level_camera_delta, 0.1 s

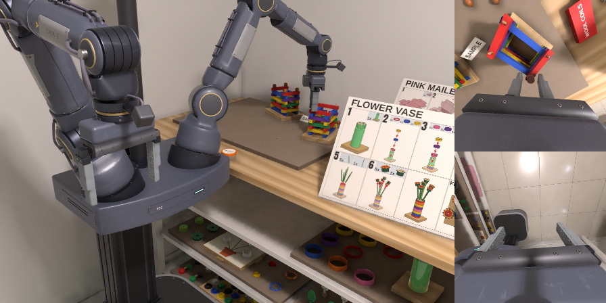R -172 337 647, 0 100 0, -71 0 -70, 110. L 315 465 1512, 0 100 0, -1 0 -100, 32. Base. Camera 1426, 0 39 92, 100 0 0

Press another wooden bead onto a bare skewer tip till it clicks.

R500500500500500500500 L505470503
